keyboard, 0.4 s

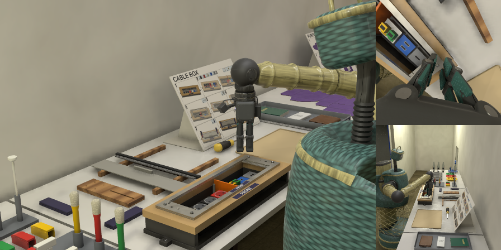R 167 578 1611, 1 100 -1, 8 1 100, 18. Base. Camera 698, -1 30 95, 100 2 0

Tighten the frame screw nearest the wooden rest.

> d1 f7 w1 q1
